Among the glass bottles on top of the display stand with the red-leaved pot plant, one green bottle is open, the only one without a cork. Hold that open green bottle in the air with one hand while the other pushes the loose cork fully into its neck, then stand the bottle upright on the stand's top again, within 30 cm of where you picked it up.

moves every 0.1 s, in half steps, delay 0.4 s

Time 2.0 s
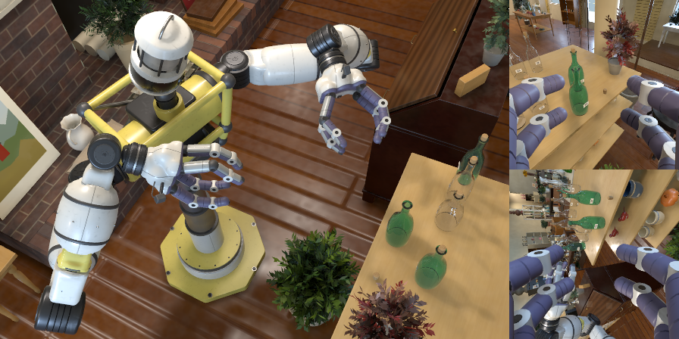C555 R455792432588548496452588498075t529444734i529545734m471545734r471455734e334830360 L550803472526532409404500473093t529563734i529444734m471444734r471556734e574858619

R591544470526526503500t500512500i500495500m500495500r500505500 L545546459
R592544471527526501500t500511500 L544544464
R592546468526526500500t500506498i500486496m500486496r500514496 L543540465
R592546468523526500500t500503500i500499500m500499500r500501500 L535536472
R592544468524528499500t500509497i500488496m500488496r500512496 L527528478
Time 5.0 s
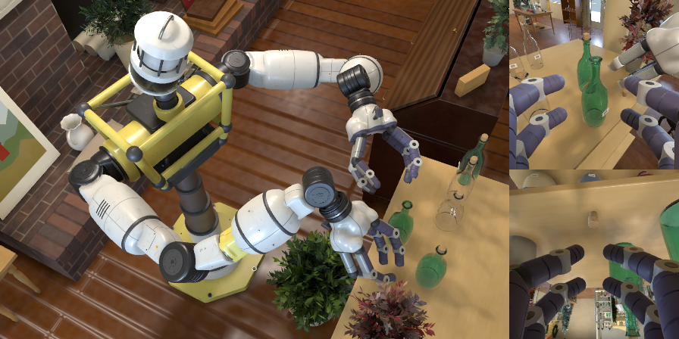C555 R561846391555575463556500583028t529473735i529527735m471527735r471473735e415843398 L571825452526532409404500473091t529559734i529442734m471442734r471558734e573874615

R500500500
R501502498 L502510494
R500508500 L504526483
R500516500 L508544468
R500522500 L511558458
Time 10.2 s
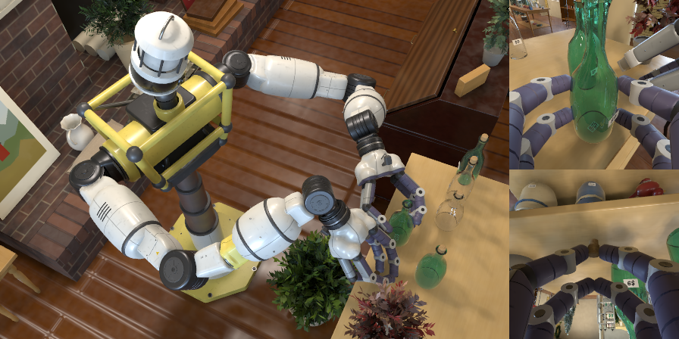C555 R560857390555574462556500583012t529481734i529519734m471510733r471490733e414849396 L577851428525531408404499473065t530546734i529455734m471454734r471545734e570888602

R474402497500498497500 L468476459500520500500
R468404495502496497500 L467482455500520500500
R462404493504496495500 L467482455500518500500
R458406495504496495500 L465484454497518500500
R455410495505496497500 L465484454497518500500
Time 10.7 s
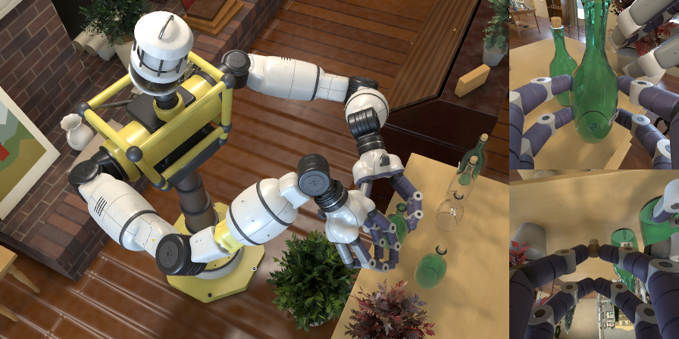C555 R556829390555575463556500583012t529481734i529519734m471510733r471490733e415832400 L570840419516532407401500483065t530546734i529455734m471454734r471545734e570882592

R453410495505494497500 L467488455499520502500
R453416491508492496500 L470490458500520500500
R469412491511488493500 L472492462497520500500
R497416495515484491500 L475490467497520500500
R537442502515484491500 L484494475497518500500
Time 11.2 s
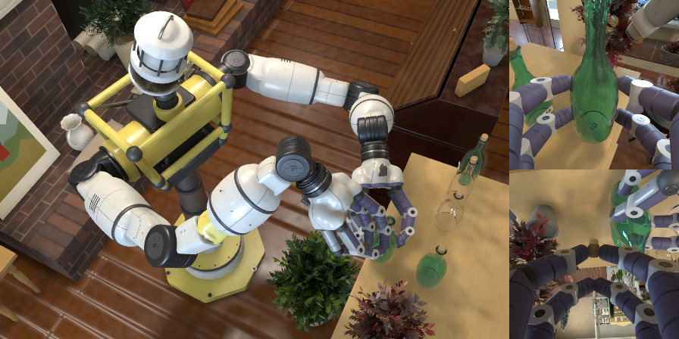C555 R546803390558575468553495585012t529481734i529519734m471510733r471490733e409818400 L559836406499533406400500501065t530546734i529455734m471454734r471545734e568878580

R566468504513486493500 L491496483497516500500
R564488503509490492500 L499500492497512500500
R544494502507494491500 L500498497497508500500
R520496498502498491500 L496496499500504500500
R507498498 L498498499500500500500
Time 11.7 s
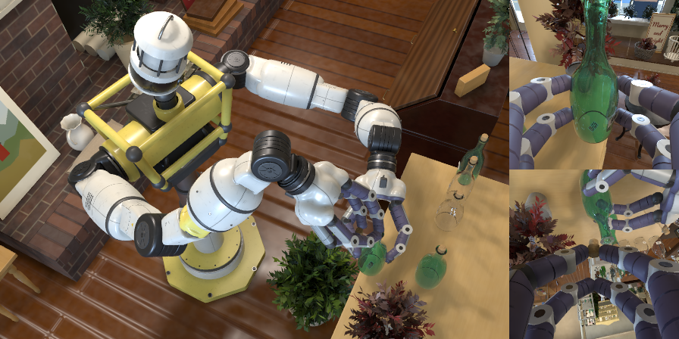C555 R541783389565574483542484589012t529481734i529519734m471510733r471490733e407805405 L552834397482532407402500519065t530546734i529455734m471454734r471545734e565877569

L500498500
R503502500
R501504498
R505516497502500504500
R510532497504500508500
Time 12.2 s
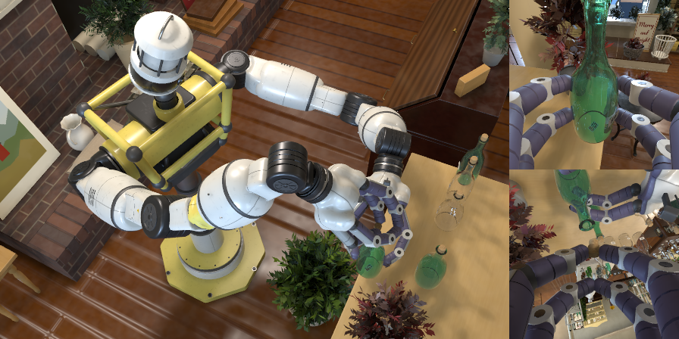C555 R552780390569572495534475591012t529481734i529519734m471510733r471490733e411800413 L550833395473531409404500528065t530546734i529455734m471454734r471545734e564877566

R510538500
R504534498
R498524496500500500500
R498514499
R500510503e508512499
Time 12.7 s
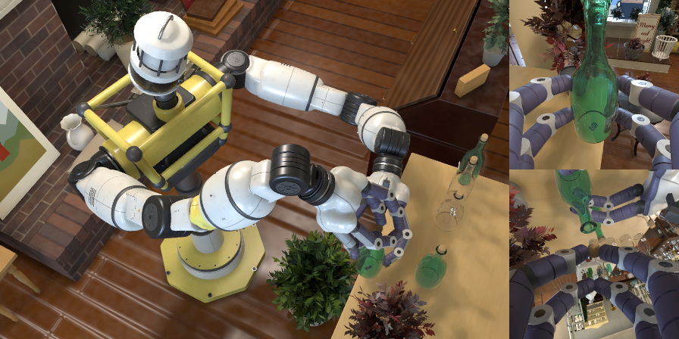C555 R553783389567574495534475590012t529481734i529519734m471510733r471490733e412800414 L550833395474531409404500528065t530546734i529455734m471454734r471545734e564877566

R500510503e508510499
R502510501
R500508497
R498508496
R500508497499500502500
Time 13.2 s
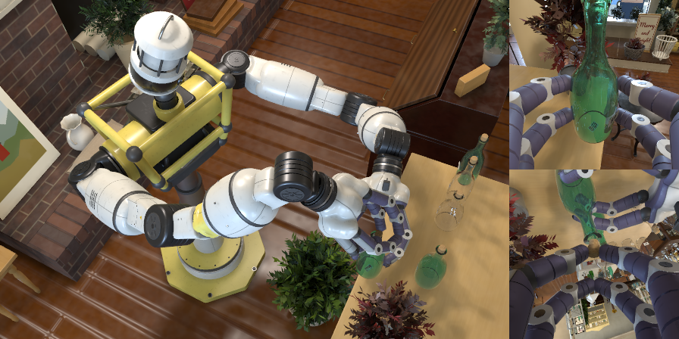C555 R554789389567574495535475590012t529481734i529519734m471510733r471490733e412806410 L550834395474531409404500528065t529546734i529455734m471454734r471545734e564877566

R503508502492500504500 L502494501
R505506509484500508500
R506506512477500510500
R506508512477500510500
R505510509481500508500
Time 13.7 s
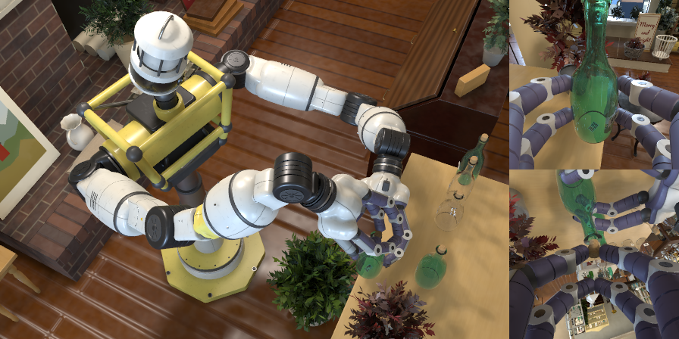C555 R553790389567574495535475590012t529482734i529519734m471510733r471490733e412807410 L550834395474532409404500528065t529546734i529455734m471454734r471545734e564877566

R505512507485500506500
R503512505490500503500
R503512502493500502500
hold
hold
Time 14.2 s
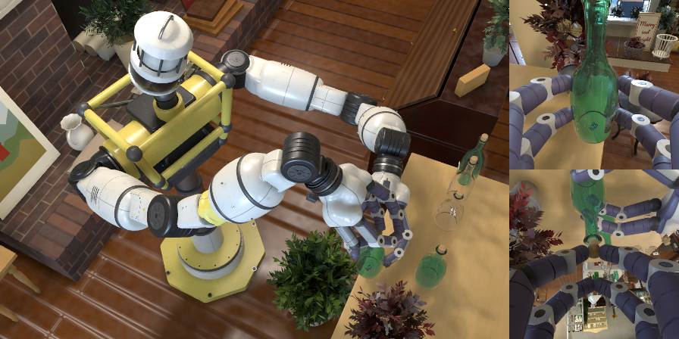C555 R554790391561577482535493593012t529482734i529519734m471510733r471490733e414803416 L550834395474532409404500528065t529546734i529455734m471454734r471545734e564877566

hold
hold
R502502494507502503500
R500494490515502504500
R498492493520500498500
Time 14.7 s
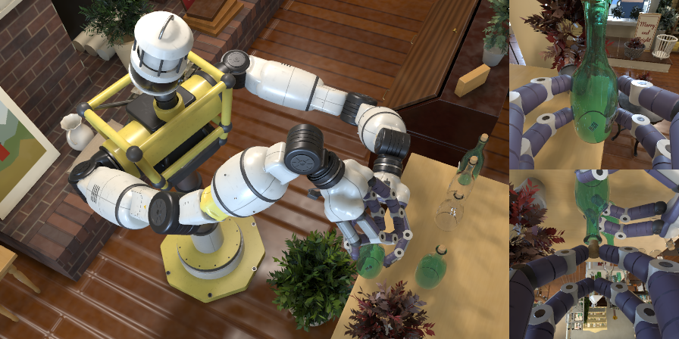C555 R554790392560577478535499594012t529481734i529519734m471510733r471490733e415802417 L551834395474532409404500528065t529546734i529455734m471454734r471545734e564878566

R493496489522502492500
R494500482524502489500
R496502486526500490500
hold
R500500500505500497500t500518492i499475489
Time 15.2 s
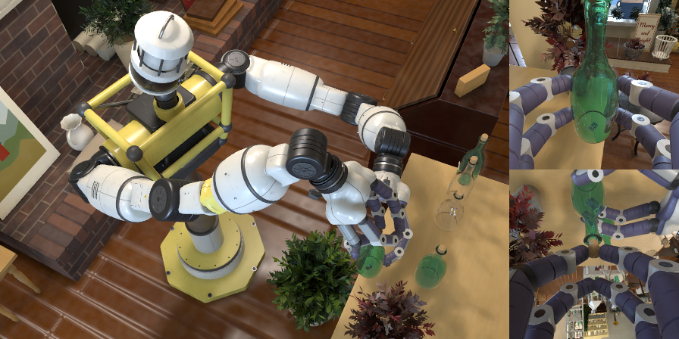C555 R554788391559580486535490593012t529481734i529519734m471510733r471490733e416796423 L550833396474531409404500528065t529546734i529455734m471454734r471545734e564877566

R500498503
R498500499500500500500
hold
Ri499475489
Ri499475489
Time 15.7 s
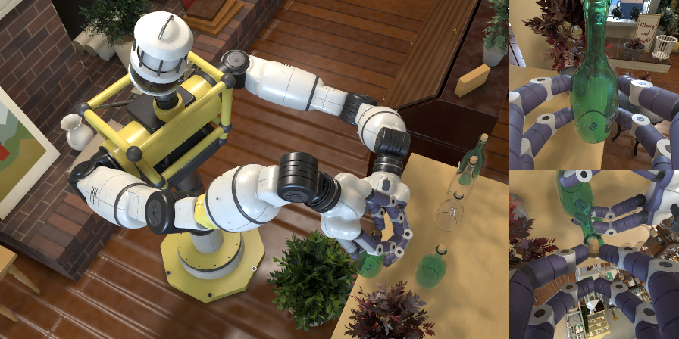C555 R553788389564577498535473590012t529481734i529519734m471510733r471490733e413800416 L550833395474531409404500528065t529546734i529455734m471454734r471545734e564877566

R499502502498500496500i499475489
R493504505496502492500i499475489
R493508502i499475490
R497508500
R500506503
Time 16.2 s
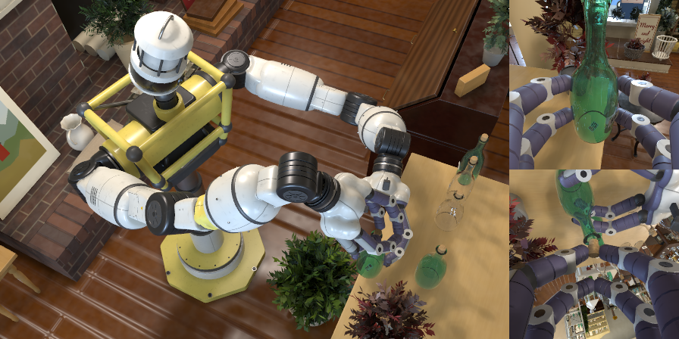C555 R553788389564577498535473590012t529481734i529519734m471510733r471490733e413800416 L551834395474531409404500528065t529546734i529455734m471454734r471545734e564877566

R498504499
R497504495i499475489 L500498500
Ri499475489
R500502500492498504500i499475489
R502502507482498506500i499475489
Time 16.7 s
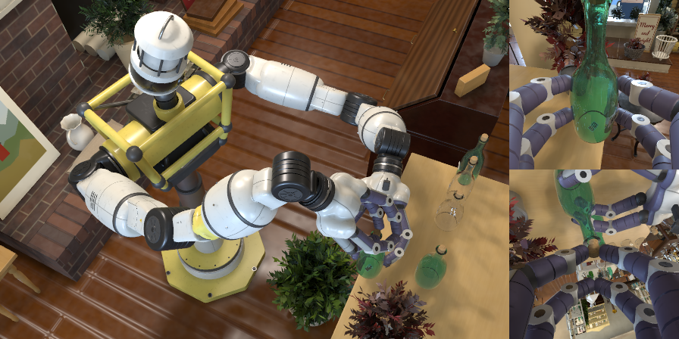C555 R553789390567574496535474590012t529481734i529519734m471510733r471490733e411808408 L551834395474531409404500528065t529546734i529455734m471454734r471545734e564877566

R506500515478500508500i499475489
R506500515477502510500i499475489
R504500511479500507500i499475489
R503502510483500505500i499475489
R500504503490500503500i498475489
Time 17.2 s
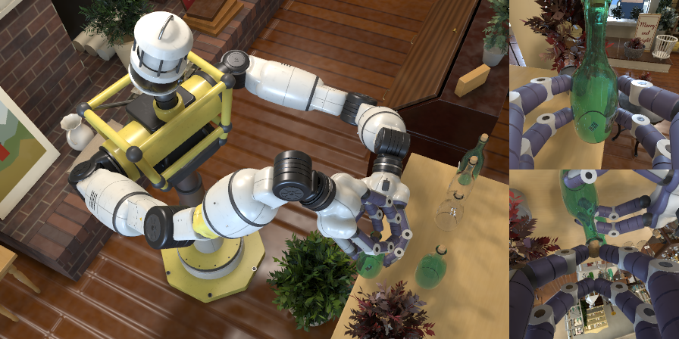C555 R552790389565575493534479592012t529482734i529519734m471510733r471490733e412806410 L550834395474531409404500528065t529546734i529455734m471454734r471545734e564877566

R500502503496500502500i498475489
Ri498475489
Ri498475489
Ri498475489
Ri498475489
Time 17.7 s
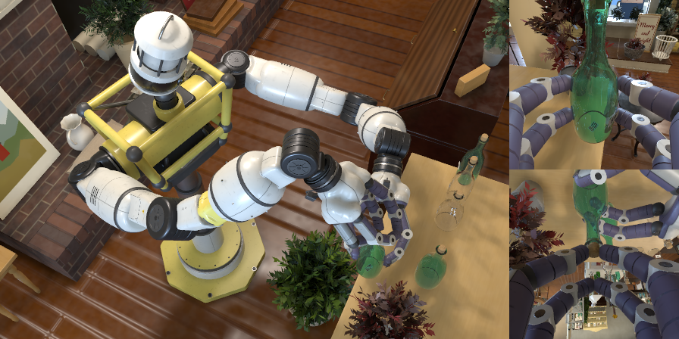C555 R553791392561577480535496593012t529481734i529519734m471510733r471490733e414804414 L550834395474531409404500528065t529546734i529455734m471454734r471545734e564877566

Rt500513495i499481493m500482492r500518492
Rt500505499i500493498m500494498r500506498
Rt500499500i500501500m500501500r500499500
Rt500497500i500503500m500503500r500497500
Rt500495499i500505499m500504499r500496499
Rt500493499i500506499m500511500r500489500
Rt500497500i500503500m500511501r500489501
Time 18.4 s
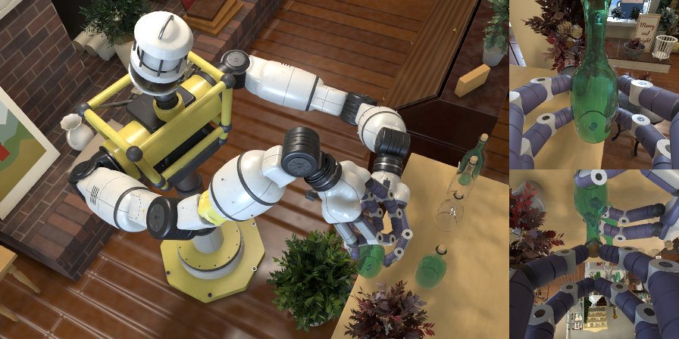C555 R553791392561577480535497593013t529481734i529519734m471510734r471490734e414804414 L550834395474531409404500528065t529546734i529455734m471454734r471545734e564877566

Rt500501501i500500501
Rt500502501m500504501r500496501
R499488502
R499478502
R499474502
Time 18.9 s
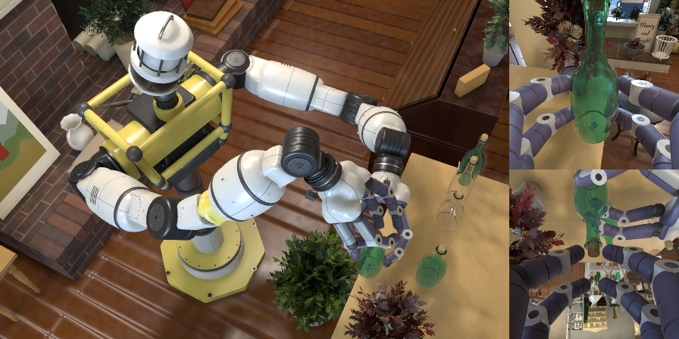C555 R553791392561577480535497593027t529473734i529526734m471521734r471479734e414804414 L550834395474531409404500528065t529546734i529455734m471454734r471545734e564877566

R500480503
R501488498
hold
hold
Rt500505500i500495500m500495500r500505500
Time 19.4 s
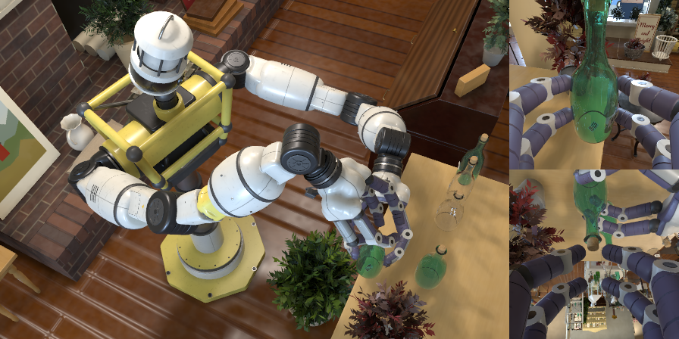C555 R553788392561577480535497594024t529475735i529525735m471524735r471476735e414800417 L550834395474531409404500528065t529546734i529455734m471454734r471545734e564877566

hold
Rt500505500i500495500m500495500r500505500
Rt500505500i500495500m500495500r500505500
Rt500505500i500495500m500495500r500505500
Rt500505500i500494500m500495500r500506500
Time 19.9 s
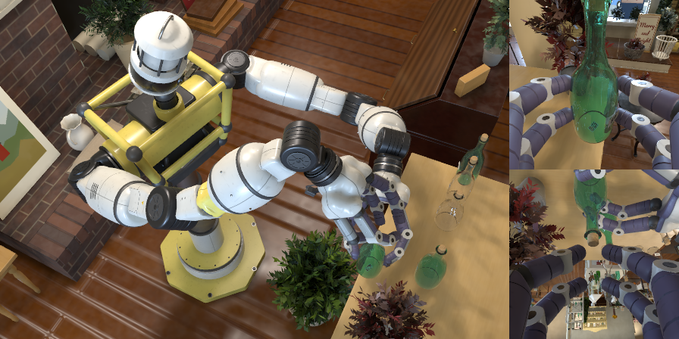C555 R553786392561577480535497594021t529477735i529524735m471524735r471477735e414799419 L551834395474531409404500528065t529546734i529455734m471454734r471545734e564877566

Rt500505500i500494500m500495500r500506500
Rt500505500i500494500m500495500r500506500
Rt500501499i500498499m500498499r500502499
R499506502t500506497i500491496m500491496r500509496
R499512502t500504499i500494498m500494498r500505498
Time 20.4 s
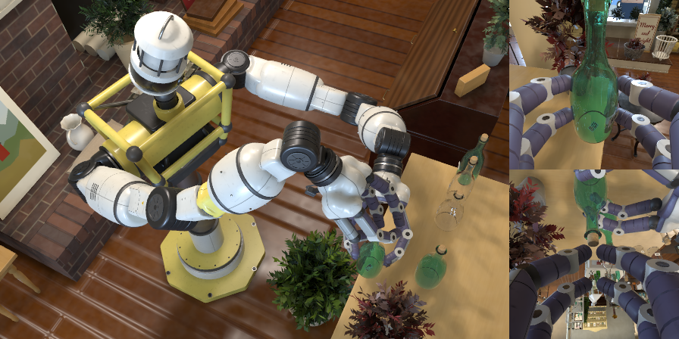C555 R553786392561577480535497594004t529486735i529515735m471515735r471485735e414799419 L551834395474531409404500528065t529546734i529455734m471454734r471545734e564877566

R501516498t500505499i500494498m500494498r500506498
R500518497t500503499i500495498m500496498r500505498
R500522500t501509496i500486494m500487494r500514494
R500526500t501515493i500476489m500477489r500523489
R502528501t501518491i500472486m500473487r500527487
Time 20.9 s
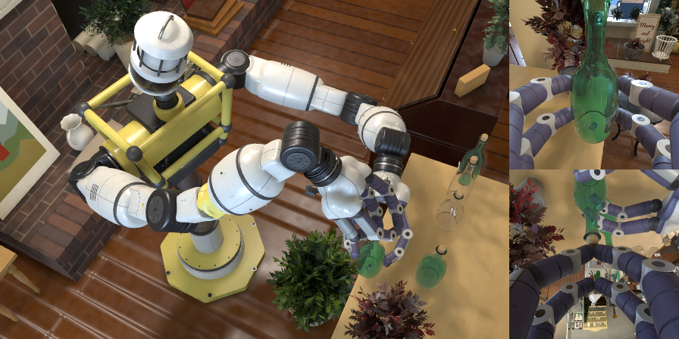C555 R553787392561577479535497593000t529489734i529511734m471511734r471490734e414800417 L551834395474531409404500528065t529546734i529455734m471454734r471545734e564877566

R503532500
R503536500
R504540498t501517492e507536482
R506536499502500501500
hold
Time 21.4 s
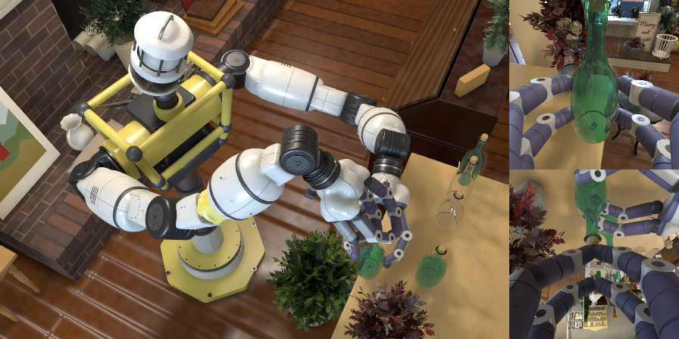C555 R553789392561577479535497593000t529491734i529511734m471510734r471491734e413803414 L550836395474532409404500528065t529546734i529455734m471454734r471545734e564878567

R506530499
hold
R505528497
R505508497
R500482497
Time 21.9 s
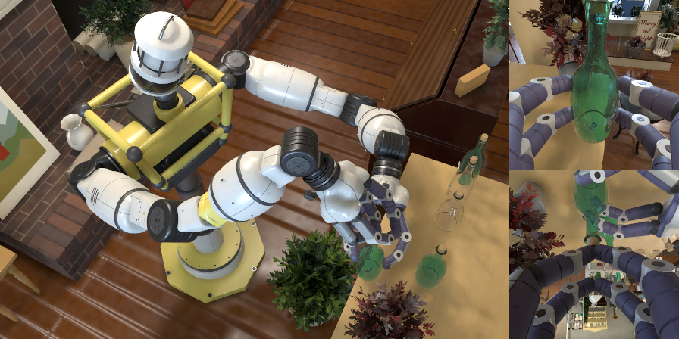C555 R553791392560577479535498594000t528491733i529511734m471510734r471491734e414805413 L551837395474532409404501528065t529546734i529456734m471454734r471545734e564879567

R478454493 L504474508500494503500
R453442485i500473487m500475488r500525487 L513484516502484504500
R423452472t501505496i500486492m500488493r500512493 L535498530503476505500
R408478470t500483500i500512498m500513499r500486499 L549504547501472506500
R410506469t500469501i500530501m500530501r500469501 L563510556500472503500
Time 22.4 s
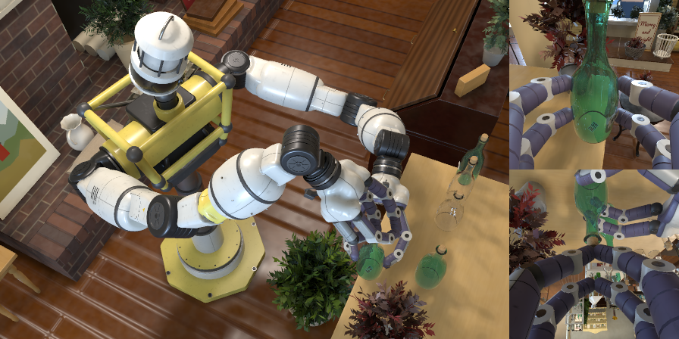C555 R552790392560577480535497594000t528491733i529511734m471510734r471491734e414802416 L550836395474531409404501528065t529546734i529455734m471454734r471545734e564878567

R420518472t500471502i500532502m500531502r500468502 L565518557499474502500
R435520479t500483501i500521502 L563528556499476502500
R453516485t500495500 L559542555499478502500
R475508493r500498500e496508492 L546556542500484500500
L536564529500490500500
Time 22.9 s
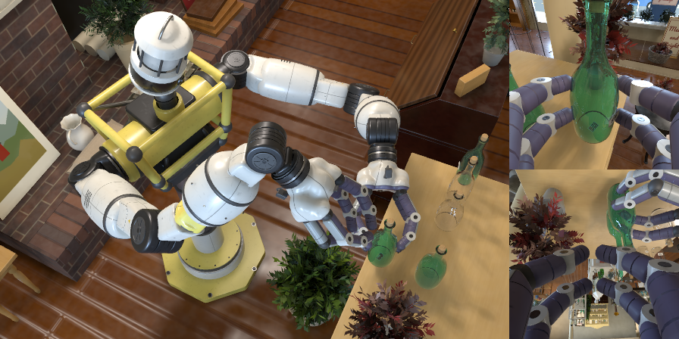C555 R533780386561576478536498593022t529474734i529522733m471522733r471478733e402804401 L561832404494532405400499506065t529546734i529455734m471454734r471545734e568876579

L522564517
L511552509
L502538504
L500524500
L500512500
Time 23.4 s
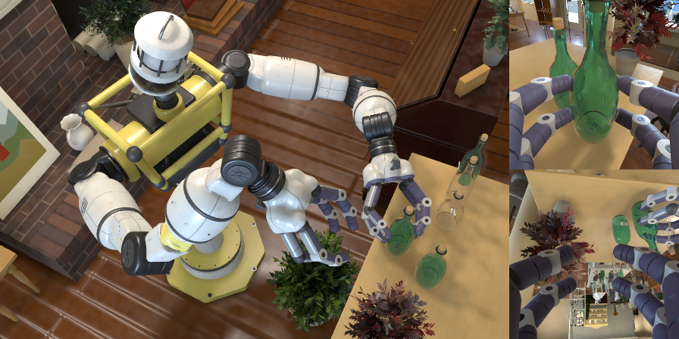C555 R522784383562576479535497594059t529458734i529542735m471543734r471457734e396811392 L576844417511530405401498488065t529546734i529455734m471454734r471545734e570884595

L500506500503500500500
hold
hold
L500500500500500500500
hold
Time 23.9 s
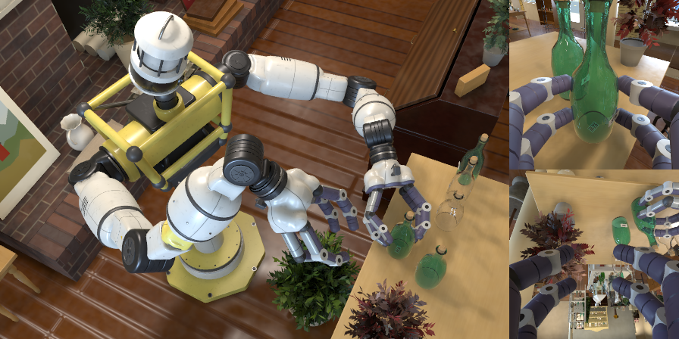C555 R523784383560577480535497594059t529458734i529542735m471543734r471457734e397810393 L577853418511530405401498488065t529546734i529456734m471454734r471545734e570888599

hold
hold
Lm500546484
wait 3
Lt500468490i500543485m500544486r500456485
Lt500485496i500522495m500522495r500478495
Lt500501500i500500501m500500501r500500501
Lt500502500i500498500m500498500r500502500
Lt500504500i500496500m500496500r500504500
Lt500511500i500488500m500489500r500512500
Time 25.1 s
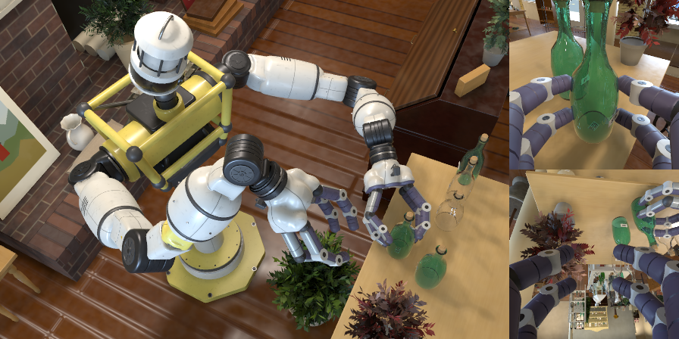C555 R523784383560577480535497594059t529458734i529542735m471543734r471457734e397810393 L577853418511530405401499488065t530546734i529455734m471454734r471545734e570888598

Lt500511500i500488500m500489500r500513500
Lt500506500i500492500m500493500r500508500
Lm500498500r500502500
L499496514t500505500i500493500m500494500r500506500
L497494536
L493486563
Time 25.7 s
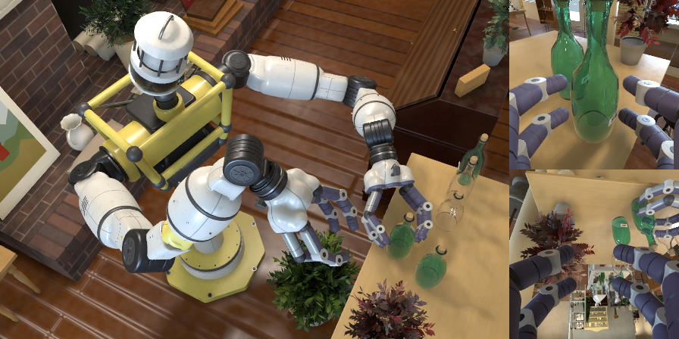C555 R523784383560577480535497594059t529458734i529542735m471543734r471457734e397810393 L577853418511530405401499488089t530558734i529444735m471443734r471557735e570888598

L489480584
L489480591
L490484589502502501500
R500500500 L490492574
L493496556
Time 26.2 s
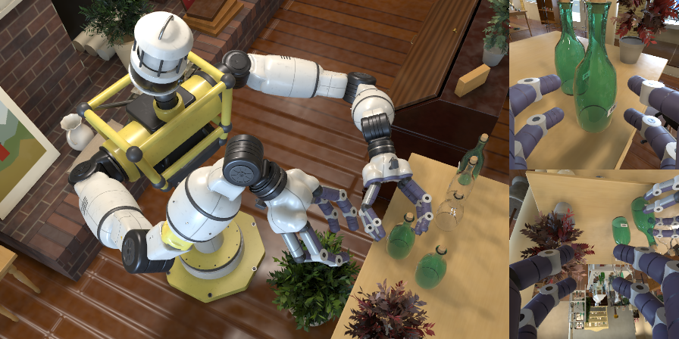C555 R522784383561577480535497594059t529458734i529542735m471543734r471457734e397810393 L577852423512530405401499487102t530564734i529436734m471437734r471564734e570888605

L495500532
L498498512
hold
L500500500502500501500
hold
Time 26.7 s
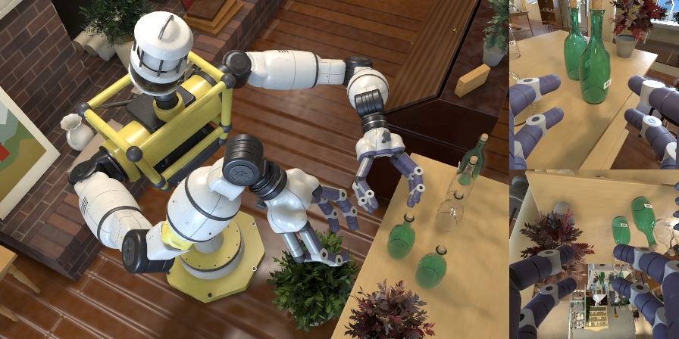C555 R523783383561577480535497594059t529458734i529542735m471543734r471457734e397810393 L574848445512530405401499487103t530564734i529435734m471436734r471565734e570885626

L500500500
hold
hold
L500500500
hold
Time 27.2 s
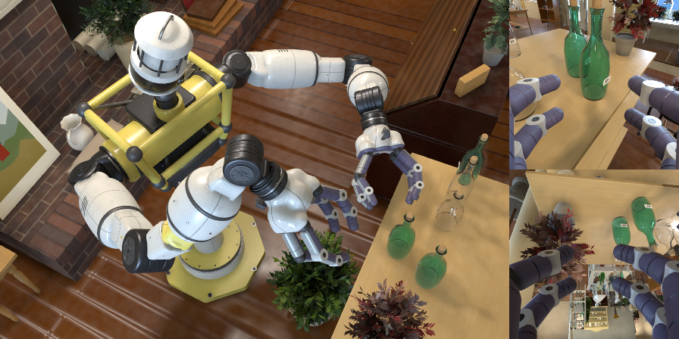C555 R523784383560577480535497594059t529458734i529542735m471543734r471457734e397810393 L574847448511531406401498487103t530564734i529435734m471436734r471565734e570885627

hold
hold
hold
hold
hold
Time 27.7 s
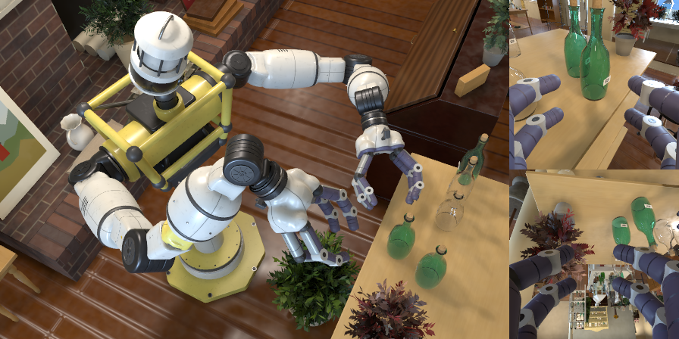C555 R523784383560577480535497593059t529458734i529542735m471543734r471457734e397810393 L574848448511531406401498487103t530564734i529435734m471436734r471565734e570885627

hold
hold
hold
hold
hold
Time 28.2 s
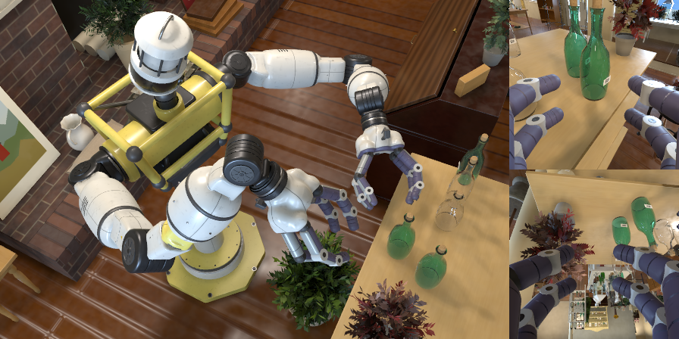C555 R523784383560577480535497593059t529458734i529542735m471543734r471457734e397810393 L574848448511531406401498487103t530564734i529435734m471436734r471565734e570885627

done
